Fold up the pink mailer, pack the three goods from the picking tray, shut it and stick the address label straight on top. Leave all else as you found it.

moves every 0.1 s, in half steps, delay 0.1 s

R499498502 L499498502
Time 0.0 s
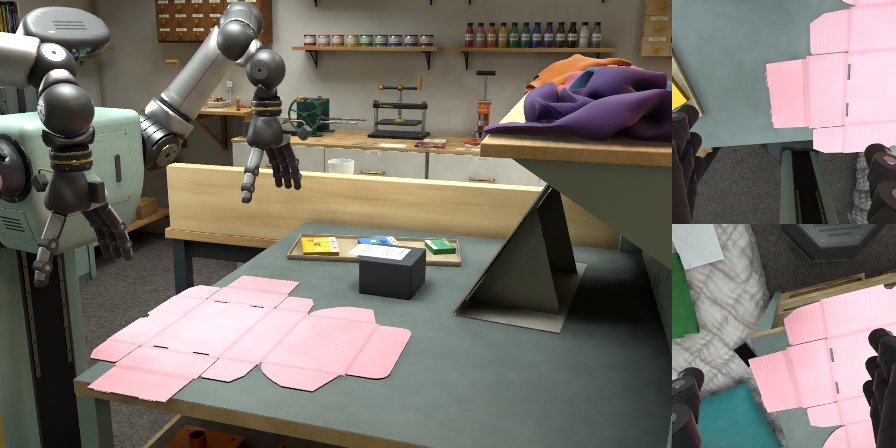C515 R402586501499600500547501589126t500425645i523574647m500574647r477574647e327497490 L464574588500600500453500412126t500576645i523426647m500426647r477426647e443493661

R499496502t500503500i500496500m500496500r500496500 L504498505500474500500
R499490502t500507500i500493500m500493500r500493500 L513498509500436500500
R498490503t500510500i500490500m500490500r500490500 L521498512499412502500e514512505
Rt500511500i500490500m500490500r500490500 L523498513499404502500e502502504
Rt500509499i500490499m500490499r500490499 L521498515499404502500e502502504
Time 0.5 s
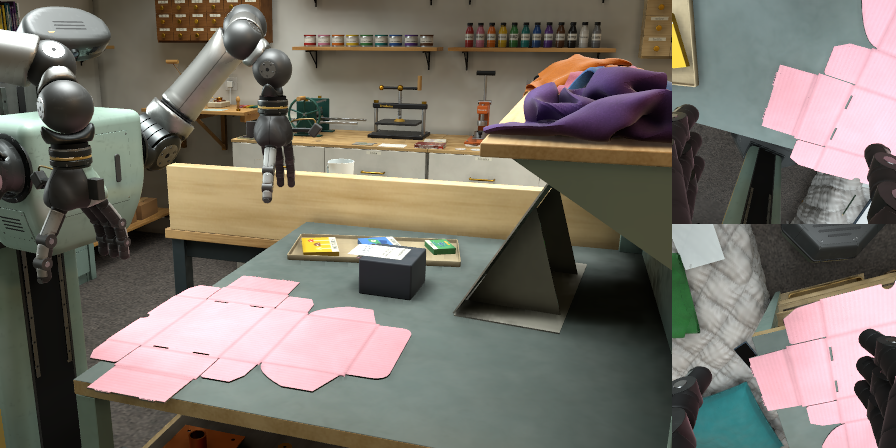C515 R402584501499600500547501589111t500434646i523563647m500563647r477563647e327496490 L469574590499600500510500400126t500576645i523426647m500426647r477426647e445494662

Rt500507499i500489499m500489499r500489499 L520498514500406500500e508508503
Rt500506500i500489500m500489500r500489500 L521498512500406500500e502502501
Rt500506500i500489500m500489500r500489500 L521498512499404502500e502502501
Rt500507500i500489500m500489500r500489500 L520498514499404502500e508506503
R499498502t500509500i500489500m500489500r500489500 L520498514502404501500e503502499
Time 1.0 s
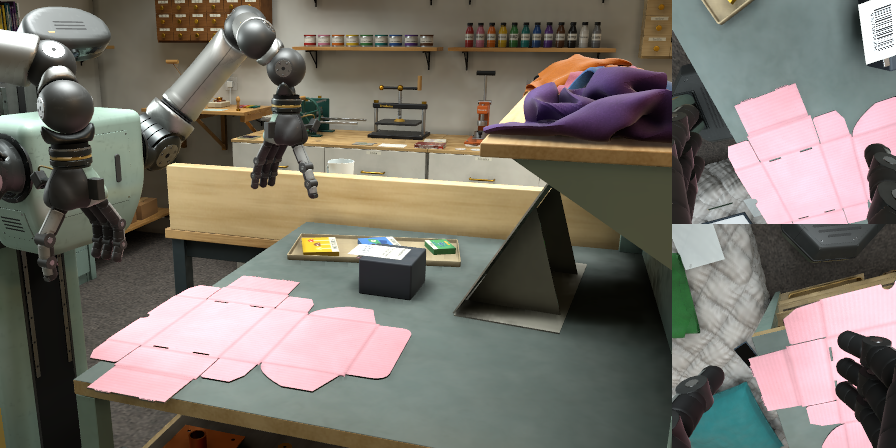C515 R401584501499600500547501589086t500443645i523547647m500547647r477547647e327496490 L474574592499600498584500445126t500576645i523426647m500426647r477426647e446496664

Rt500509500i500488500m500488500r500488500 L521498512502404501500e504502498
Rt500510500i500488500m500488500r500488500 L519498511501406503500e503502499
Rt500510500i500488500m500488500r500488500 L521498512499404502500e502502501
Rt500510500i500488500m500488500r500488500 L520496514502406501500e506506499
Rt500510500i500489500m500489500r500489500 L520496514501404503500e501502498
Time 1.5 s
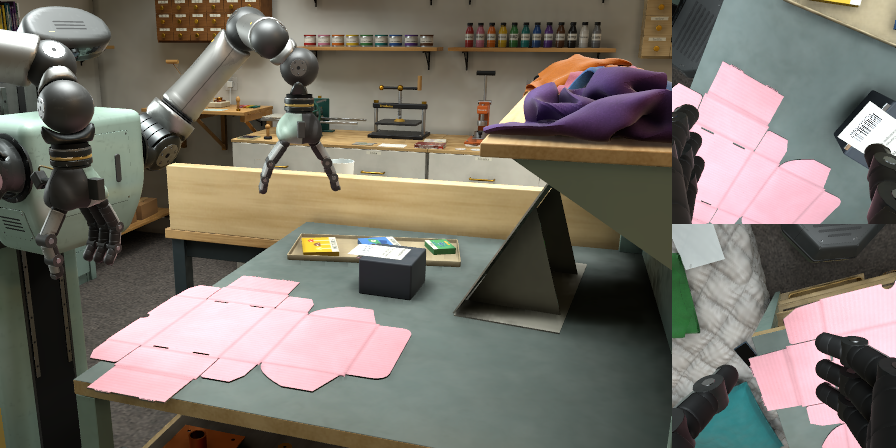C515 R402584501499600500546501589056t500456645i523530647m500530647r477530647e327496490 L480573595499600498595502532126t500576645i523426647m500426647r477426647e447496665

Rt500510500i500495500m500495500r500495500 L521498512499404502500e501502498
Rt500511500i500496500m500496500r500496500 L521498512501406503500e510508500
Rt500512499 L521498512501406503500e505504496
Ri500499500m500499500r500499500 L515498510500430500500e498498496
Rt500507498i500495499m500495499r500495499 L505498506500468500500e498498496
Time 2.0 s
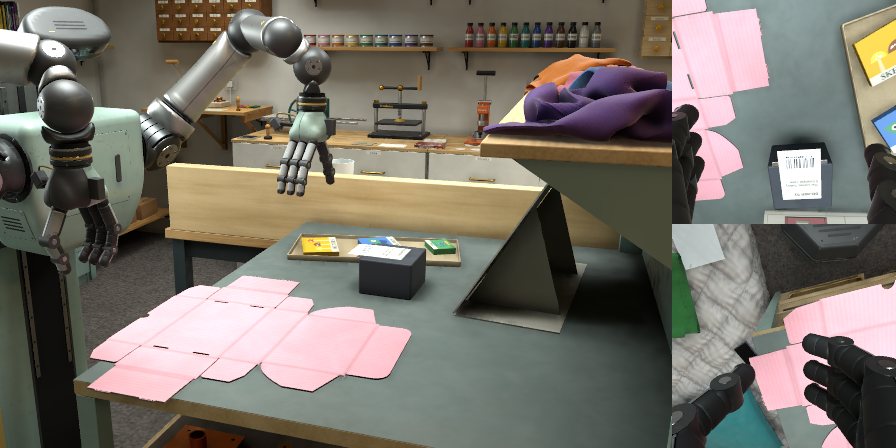C515 R402585501499600500546501589035t500470645i523523647m500523647r477523647e327496490 L486573598499600497541503591126t500576645i523426647m500426647r477426647e447497665

Rt500501500i500499500m500499500r500499500
Rt500503500 L497498501500500500500
Rt500504500i500499500m500499500r500499500
Rt500512497i500495499m500495499r500495499
Rt500501500i500501500m500501500r500501500
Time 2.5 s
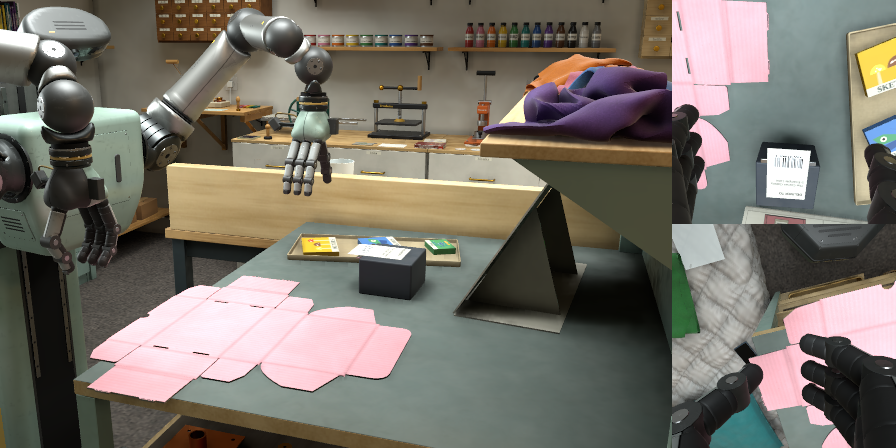C515 R402584501499600500546501589026t500476644i523520646m500520646r477520646e327496490 L486573598498600497538503592126t500576645i523426647m500426647r477426647e447496665

Rt500500501
R498498503 L498498503
Rt500498501
L496498502
hold
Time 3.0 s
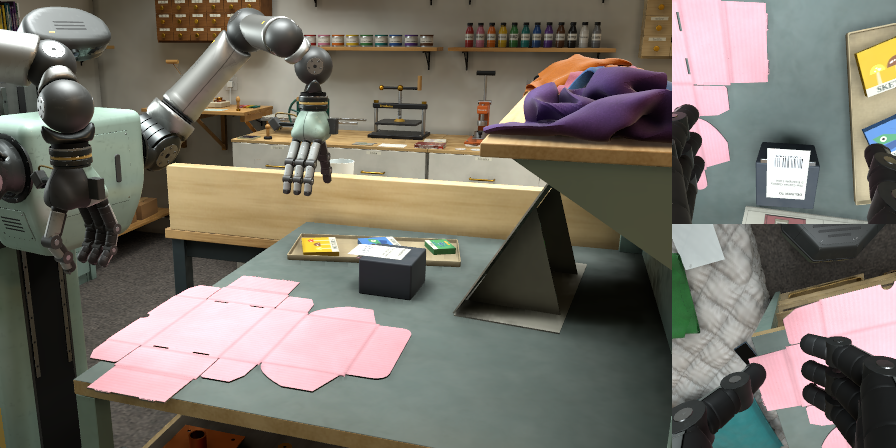C515 R402584502499600500546501589028t500476645i523522646m500522646r477522646e327496490 L486573598498600497538503592126t500576645i523426647m500426647r477426647e447496665

hold
R497496501 L499496502
R497490501e503490499 L499490502e502492497
R499478502e503478499 L499478502e502480497
R498464503e504466501 L499466502e502468497
R498454503e503458502 L498454503e501460496
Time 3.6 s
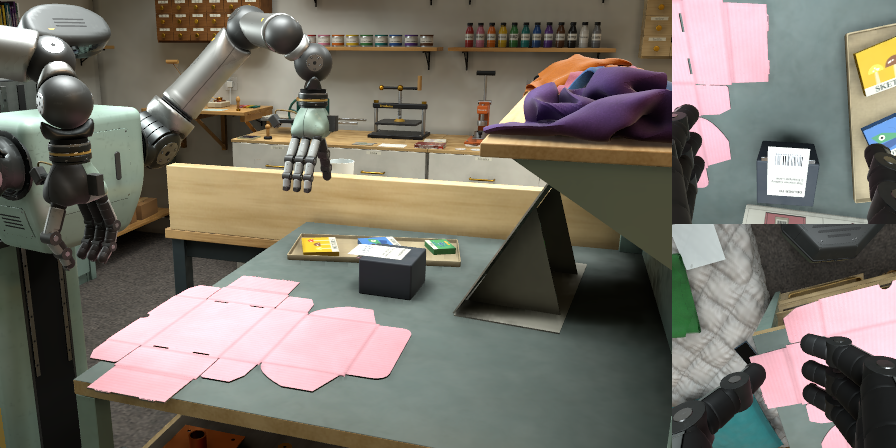C515 R401581501499600500547500589028t500476645i523522646m500522646r477522646e327492491 L486569598498600497538503592126t500576645i523426647m500426647r477426647e447492665

R499446502e502454504 L496446502e499454494
R499448502e503454502 L497448501e499454494
R497456501e504456501 L499456502e501458496
R497460501e504458501 L499460502e502460497
R499456502e504458501 L499456502e501460496
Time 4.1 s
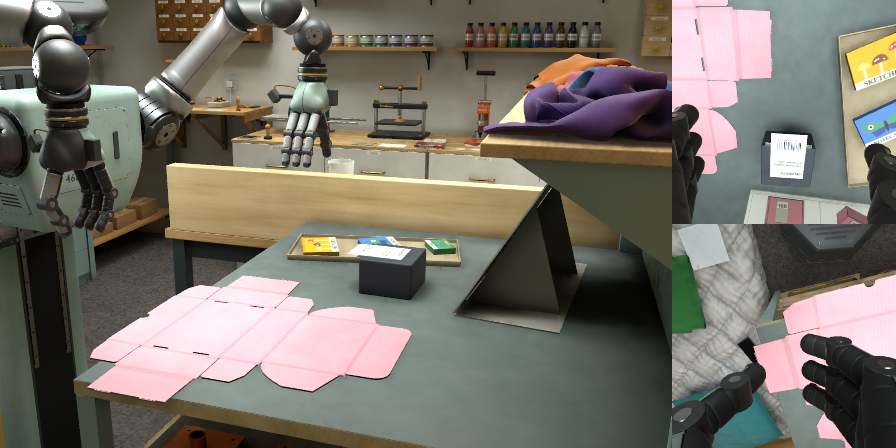C515 R401568501499600500547501589028t500476645i523522646m500522646r477522646e326480491 L486557598499600497538503592126t500576645i523426647m500426647r477426647e446480665

R499458502e504460498 L499458502e502460497
R499458502e504458498 L496458502e502460497
R498458503e504458501 L496458502e502460497
R498458503e504458501 L499458502e501460496
R497458501e503458499 L499458502e501460496
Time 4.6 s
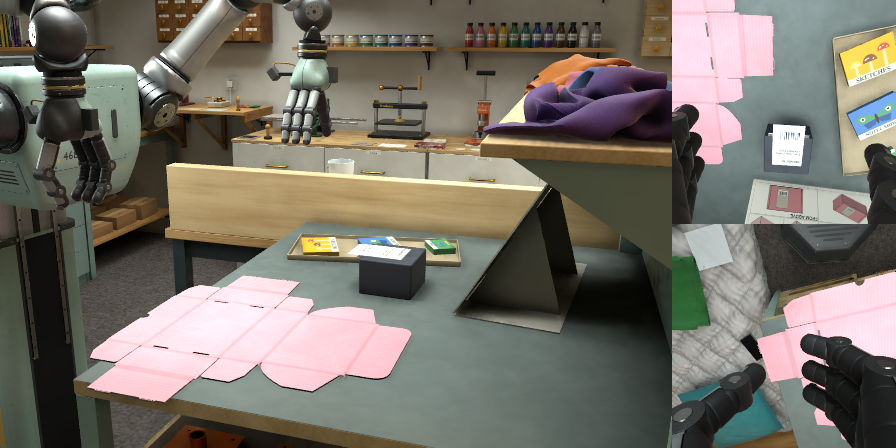C515 R401557502499600500547501589028t500476645i523522646m500522646r477522646e326469491 L486545598498600497538503592126t500576645i523426647m500426647r477426647e446469665

R497462501e504460498 L499462502e504462498
R499472502e507464493 L499472502e507466500
R499484502e508478496 L499486502e506480499
L499496502
hold
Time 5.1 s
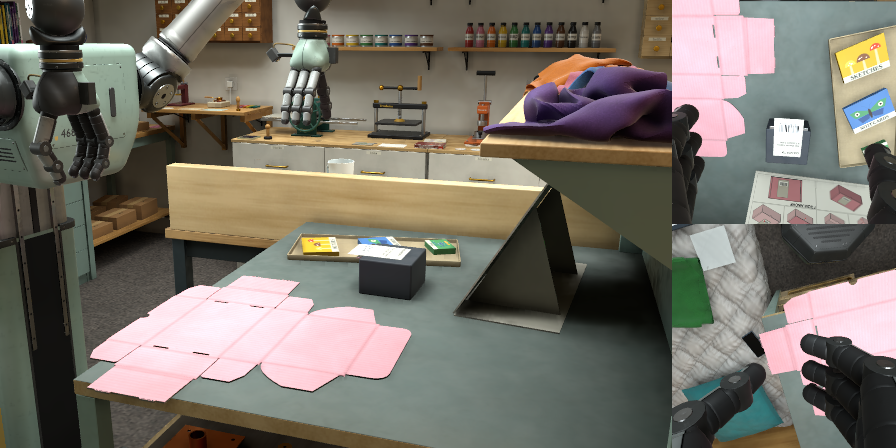C515 R401550501499600500547501589028t500476645i523522646m500522646r477522646e327462490 L486538598498600497538503592126t500576645i523426647m500426647r477426647e447462665

hold
hold
hold
B496495502
B489484507
L493496500 B480471512
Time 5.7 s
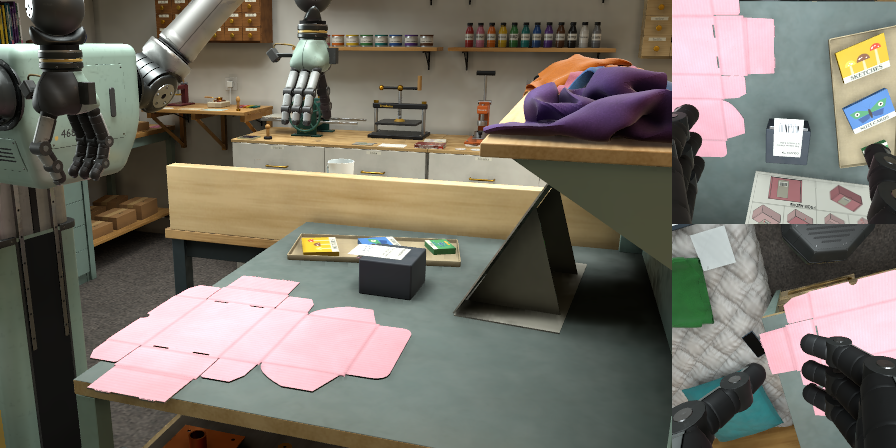C515 R401550501499600500546501589028t500476645i523522646m500522646r477522646e325462489 L486539598498600497538504593126t500576645i523426647m500426647r477426647e443462665

B474461516
B471458517
B473461516
B479470512
B489484507
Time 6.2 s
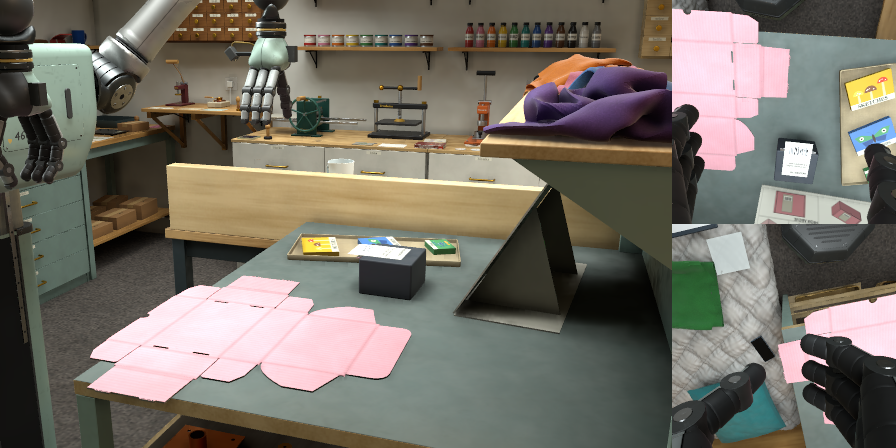C515 R383550492500600500541500591028t500476645i523522646m500522646r477522646e310462476 L462537593499600497532503595126t500576645i523426647m500426647r477426647e419462658

hold
hold
hold
hold
hold
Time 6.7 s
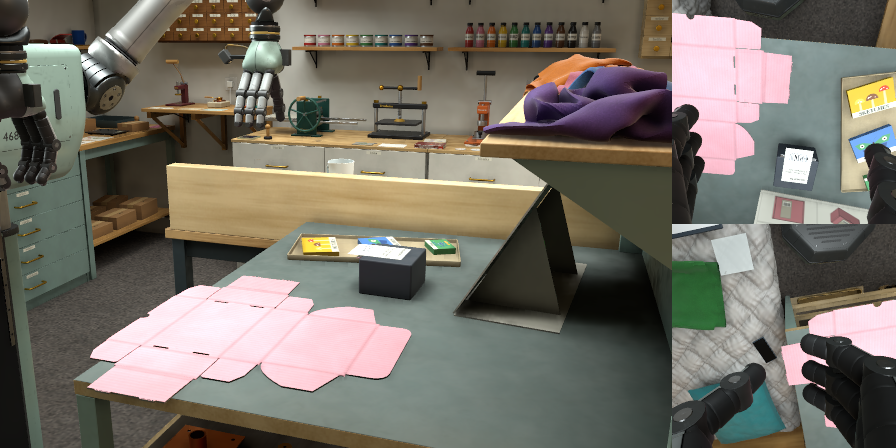C515 R385550492499600499540501592028t500476645i523522646m500522646r477522646e310462476 L463539595498600497531504595126t500576645i523426647m500426647r477426647e418462658

hold
hold
hold
hold
hold
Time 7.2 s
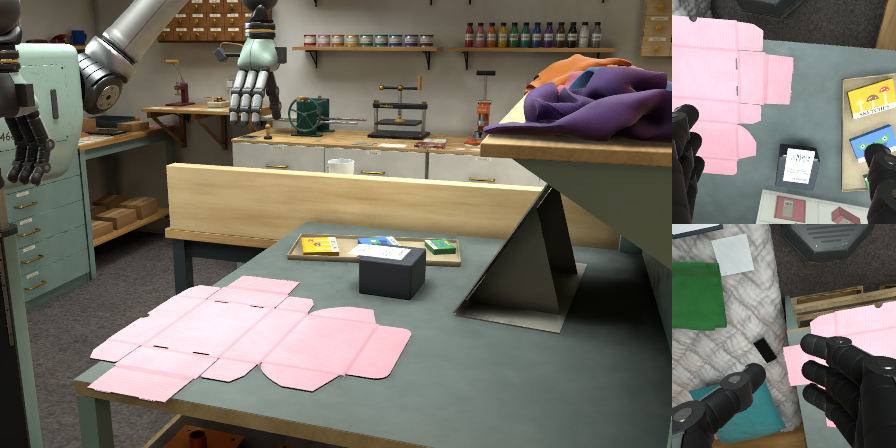C515 R384550491499600500540501592028t500476645i523522646m500522646r477522646e310462476 L462538594499600497532503595126t500576645i523426647m500426647r477426647e418462658

hold
R494498498
R494498491501502498500
R494498484502506497500
R493498478503508495500
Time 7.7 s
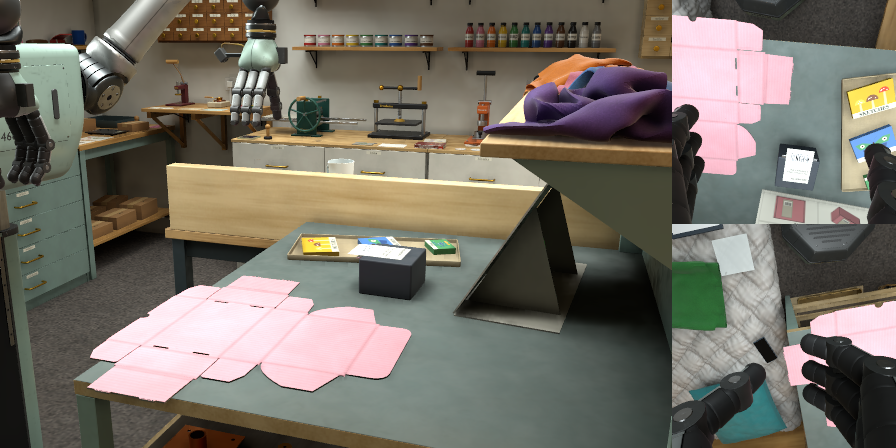C515 R383550490500600500541500591028t500476645i523522646m500522646r477522646e308463474 L461538594499600497532503595126t500576645i523426647m500426647r477426647e417462658

R491498474503508495500e476510493
R487498469505510493500e471510492
R484498467505510493500e465516488
R482502463506512492500e464524485
R479508459508514491500e461530483
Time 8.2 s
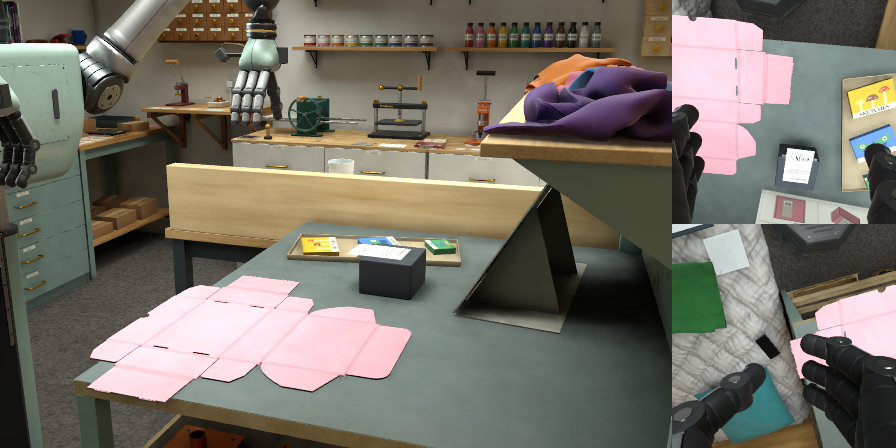C515 R380550482506600505549493587028t500476645i523522646m500522646r477522646e299468471 L462538594499600497532503595126t500576645i523426647m500426647r477426647e417462658

R478510458508514491500e460534480
R476516457510512492500e459540479
R475522459511512491500e457548478
R476528464514512490500e457554478
R477536470516512491500e461560476
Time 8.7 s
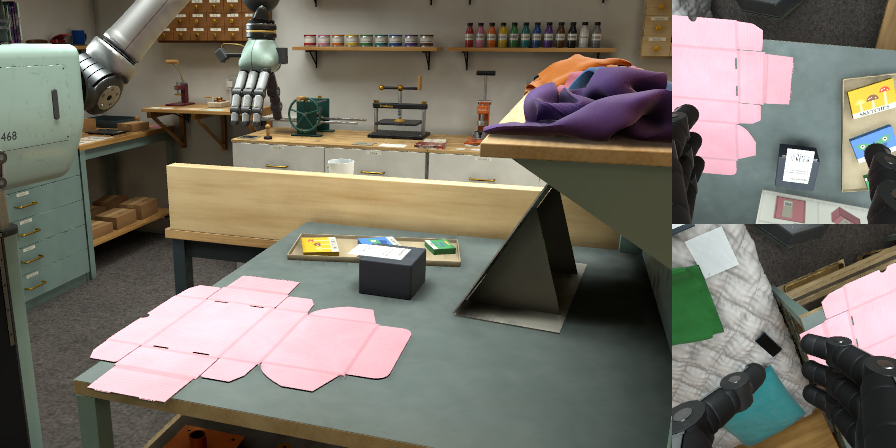C515 R375554470516598513558480579028t500476645i523522646m500522646r477522646e286480465 L462538594499600497532503595126t500576645i523426647m500426647r477426647e417462658

R479544474516510491500e467566475
R484550481517508490500e471574475
R490556493518504491500e478578475
R499558504520502492500e491580474
R510558514521498490500e498584474
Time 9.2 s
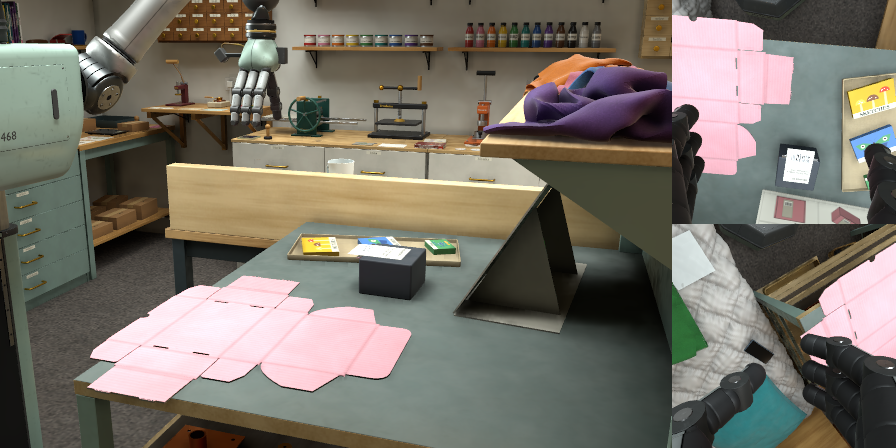C515 R371568465525592529561462569028t500476645i523522646m500522646r477522646e278501459 L461538594499600497532503595126t500576645i523426647m500426647r477426647e417462658

R519554525520494489500e505588475
R529548535518490488500e519582476
R538540543518486488500e531580475
R546532549516484487500e542578478
R555524555515482486500e548572480
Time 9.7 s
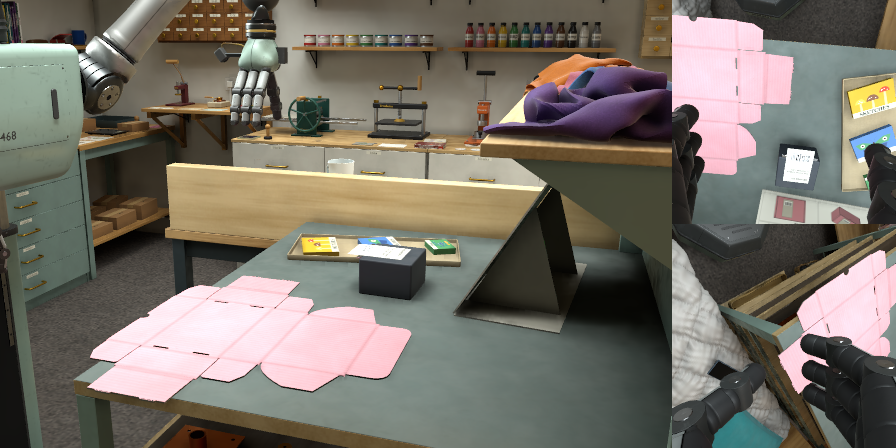C515 R379582474531582548550443565028t500476645i523522646m500522646r477522646e284523452 L461538594499600497532503595126t500576645i523426647m500426647r477426647e418462658

R557518561512478486500e558560482
R560512565509476487500e570550483
R560508568506474487500e574538488
R558506571505472489500e583528489
R557500573502470489500e588516492
